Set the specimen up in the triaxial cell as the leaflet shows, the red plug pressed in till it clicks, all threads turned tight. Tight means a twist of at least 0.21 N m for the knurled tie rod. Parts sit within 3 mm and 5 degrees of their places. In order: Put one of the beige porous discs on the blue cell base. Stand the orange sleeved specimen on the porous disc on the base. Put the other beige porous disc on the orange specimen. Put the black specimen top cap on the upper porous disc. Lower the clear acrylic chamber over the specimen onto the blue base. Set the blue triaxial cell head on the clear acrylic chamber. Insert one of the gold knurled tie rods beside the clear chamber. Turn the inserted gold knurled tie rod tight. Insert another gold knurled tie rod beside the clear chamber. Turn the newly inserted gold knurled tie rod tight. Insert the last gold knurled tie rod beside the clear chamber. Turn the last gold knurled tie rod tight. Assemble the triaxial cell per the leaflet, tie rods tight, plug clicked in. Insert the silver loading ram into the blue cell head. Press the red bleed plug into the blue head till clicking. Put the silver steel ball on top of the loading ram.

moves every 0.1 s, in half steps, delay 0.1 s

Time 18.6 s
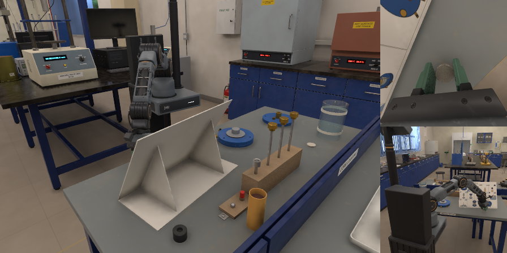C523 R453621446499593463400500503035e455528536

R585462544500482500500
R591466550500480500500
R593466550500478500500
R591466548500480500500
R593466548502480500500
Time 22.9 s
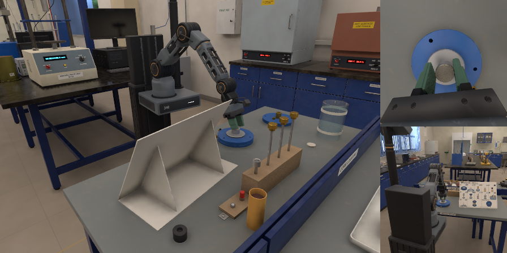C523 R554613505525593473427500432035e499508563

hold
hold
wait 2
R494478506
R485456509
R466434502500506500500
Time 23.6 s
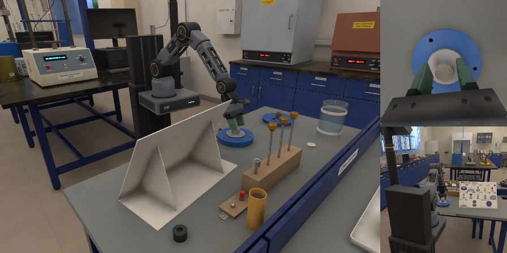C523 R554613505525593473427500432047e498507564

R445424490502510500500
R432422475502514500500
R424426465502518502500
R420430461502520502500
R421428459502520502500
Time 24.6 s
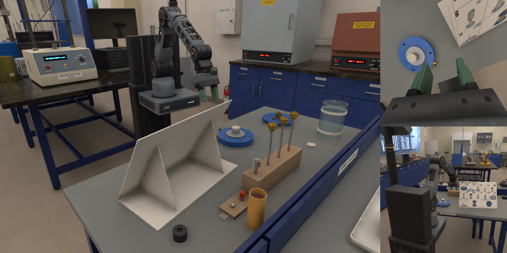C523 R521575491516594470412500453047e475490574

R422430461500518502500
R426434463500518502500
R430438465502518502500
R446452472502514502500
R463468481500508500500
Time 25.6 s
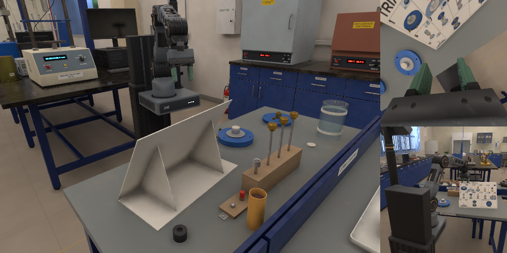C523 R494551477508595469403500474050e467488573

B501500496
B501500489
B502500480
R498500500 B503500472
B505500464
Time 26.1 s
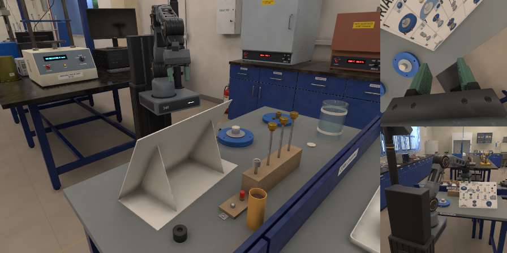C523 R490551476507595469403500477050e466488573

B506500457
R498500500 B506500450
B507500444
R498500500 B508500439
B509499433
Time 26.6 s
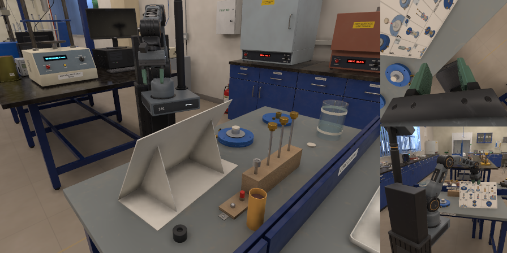C523 R463550468501595468400500495050e459488568

B509499429
B509499425
B510499421
R498500500 B510499418
B511499416
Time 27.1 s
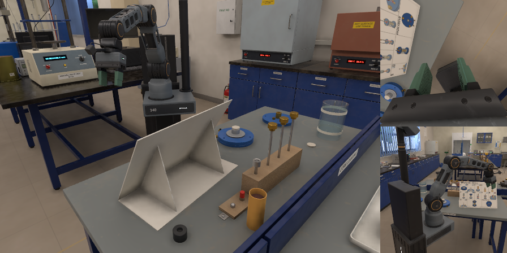C523 R427551465494595469402500520050e447488563

B511499415
B511499414
B510499416
B511499417
B511499418
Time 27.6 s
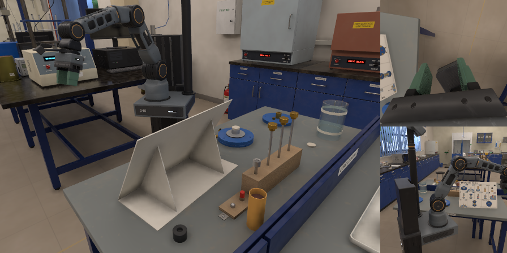C523 R378551476483595473414500552050e431488561

B510499420
B509499424
B509499430
B509499435
B508499438
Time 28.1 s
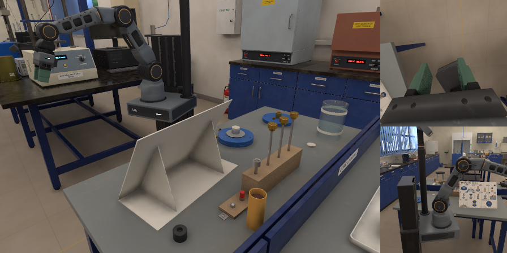C523 R345551495477595478430500572050e417488564

B507499444
R502498500 B506499451
B505499458
B504499466
R502500500 B503499473
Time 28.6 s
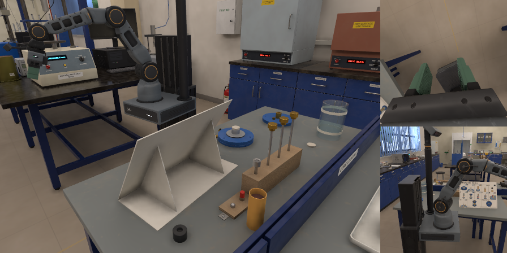C523 R324551515473595483446500584050e408488569

B502499480
R500500498 B502499488
R500500498
B502499504
B504500511
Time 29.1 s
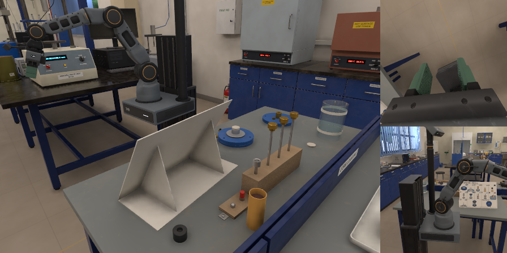C523 R318551522472595485452500588050e405488571

B507500519
R500500498 B509500525
R502500498 B512500532
B515500538
B517500544
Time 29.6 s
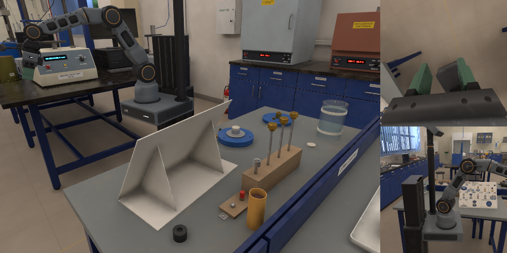C523 R321550511473595483446500584050e405488565

R500500498 B520501550
B522501556
B524501562
B526501567
B528502572
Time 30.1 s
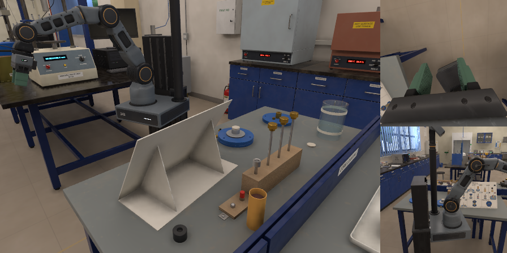C523 R333551477477595478431500572050e404488549

R502500498 B530502576
R502500498 B531503579
B532503582
B534503586
B535503586
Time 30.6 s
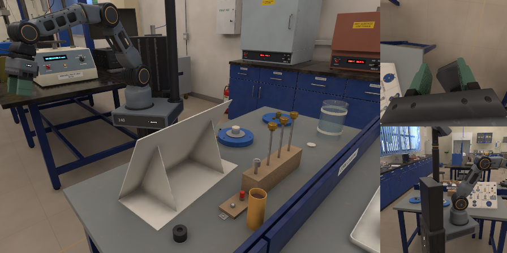C523 R361550438484595472414500550050e410488527

B536504588
B536504590
R502500498 B536504588
B537504586
B537504586
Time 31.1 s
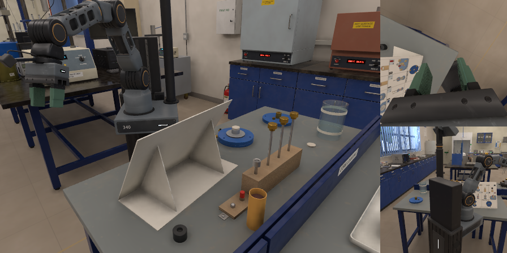C523 R402551406492595469403500523050e424488503

B536504585
B535504582
B535504580
B534504578
B533503576
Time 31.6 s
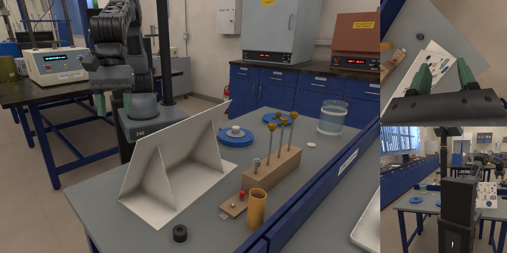C523 R460551384504595468401500488050e444488484

B531503571
B530503569
B529503568
R500500500 B526503561
B524503556
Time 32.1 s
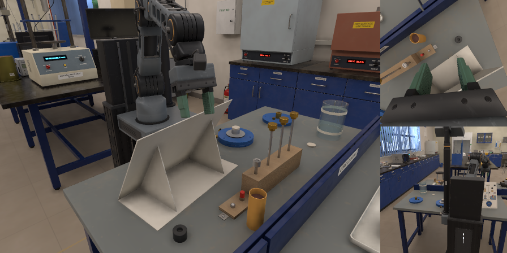C523 R508551382512595470408500462050e467488474

B523503553
B521502547
B518502540
B516502535
R498500500 B513502531
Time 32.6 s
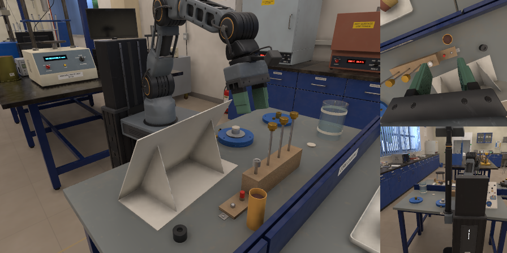C523 R540551388517595473416500445050e483488471

B511502524
B508502518
B505502513
R498500498 B502502507
hold
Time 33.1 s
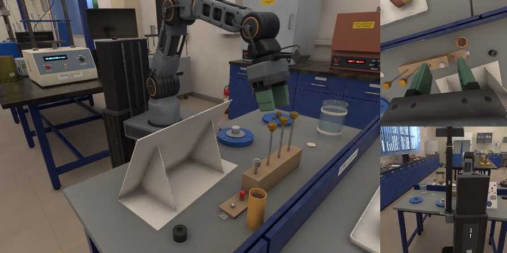C523 R553551391519595474421500439050e491488470

hold
hold
R494518494500502500503 B500500500
R487540485502504502507
R480566477504506502500
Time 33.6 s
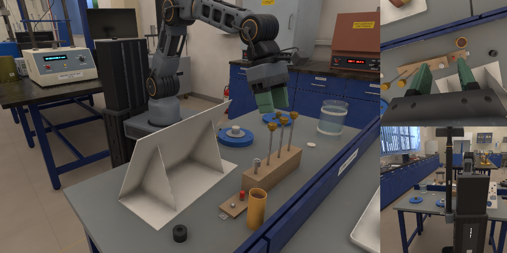C523 R552553391519595474420500440050e491488470

R476582472504508502511
R472592470504508502500
R472594468506508504505
R470596466506508504500
R472592468504508502500
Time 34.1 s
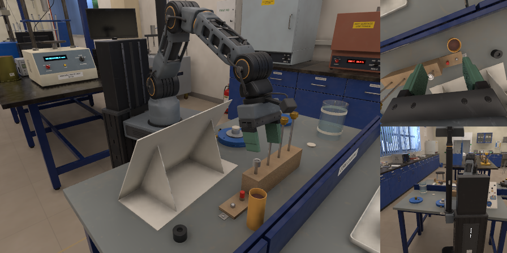C523 R546573384515596477416500445068e494494461

R480588475502506502500
R485580479502506502500
R495562486
R499540490500500500503
R500520496
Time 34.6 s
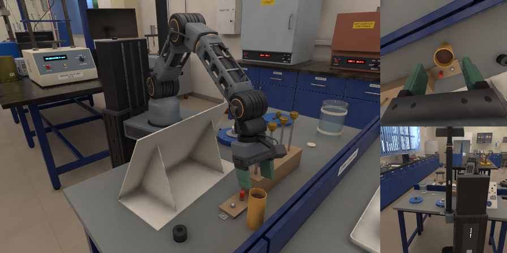C523 R541597377512597479414500450068e497503450

R500506500500500500500
hold
hold
hold
hold
R502514496
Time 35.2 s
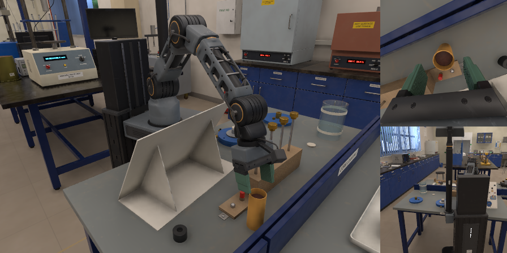C523 R541598377512597479414500449071e498505449

R504530494
R507540492
R507542490
R505542490
R505542490
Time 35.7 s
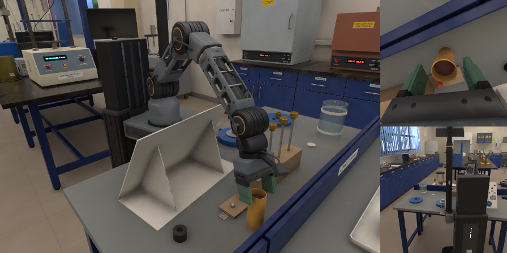C523 R542606375512597479414500449071e500509446

R505534490
R504528494
hold
R500504500
hold
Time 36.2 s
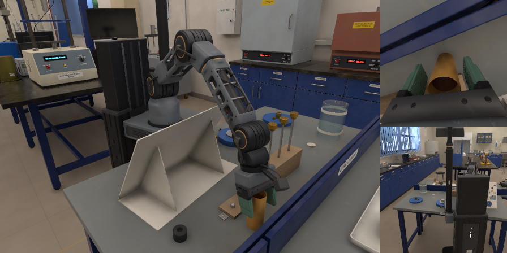C523 R543614373512597480414500449071e502515442

R500500500500500500471
hold
hold
hold
hold
hold
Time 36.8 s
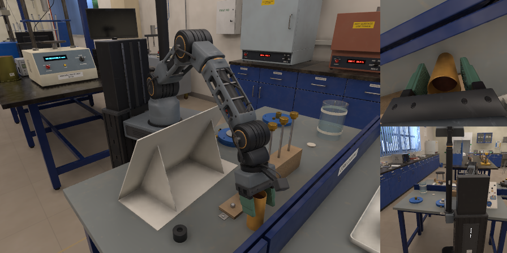C523 R543614373512597479414500449056e502515442

hold
hold
hold
R500500500500500500496
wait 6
R500478500
R500456502
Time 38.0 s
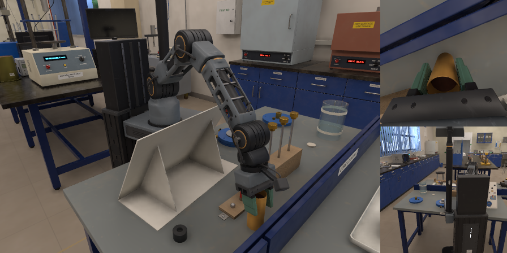C523 R543614373512597480414500449045e502515442

R501438512500496500500
R502430526500492500500
R505424546500484500500
R506418563500480500500
R507418569500478500500
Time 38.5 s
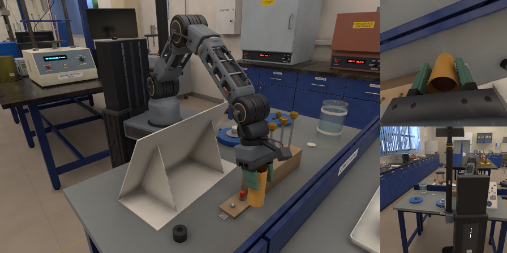C523 R544596380514597480418500442045e499504450

R507418569502476500500
R507420569502476500500
R505420571500476500500
R507420571500476500500
R507416571502476500500
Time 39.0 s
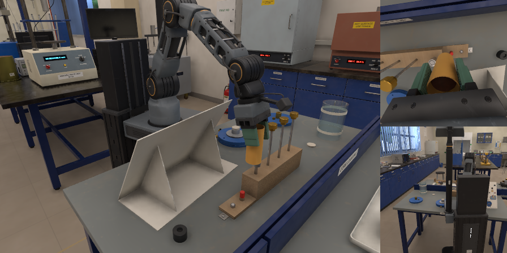C523 R545575399518597484432500426045e492490467

R507416569502476502500
R505418571500476502500
R507418571500478500500
R507418571502478500500
R507418569502476500500
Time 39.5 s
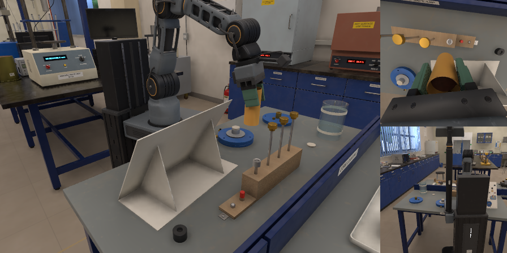C523 R547553417521597488449500414045e483482483

R507422571500474500500
R509430581500472500500
R508446591500472500500
R509476599502470500500
R509506599502468500500
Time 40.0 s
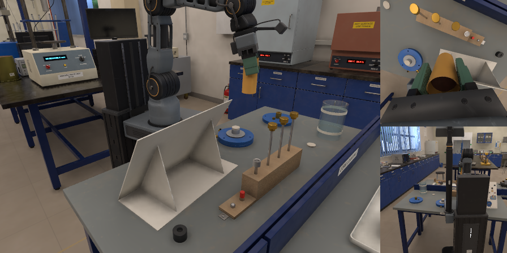C523 R548535439523597493472500404045e473479496

R510536595500470500500
R508556589500474500500
R508566583502474500500
R509570581502476500500
R507574581502476500500
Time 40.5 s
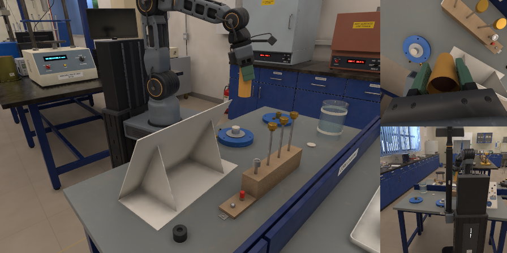C523 R550546461524597499495500400045e466479501

R505574580500476500500
R507572577500476500500
R507570577500478500500
R507574579502476500500
R507574581502476500500
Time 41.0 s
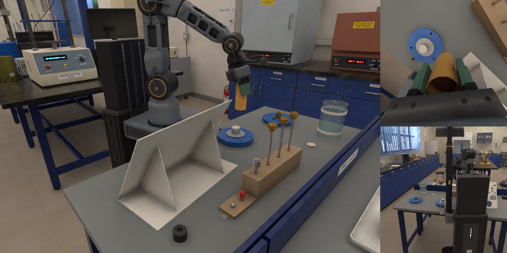C523 R551567484523597505519500402045e466479500

R507572579500476500500
R505570577500478500500
R505570569502480500500
R504566558502482500500
R504554536500488500500
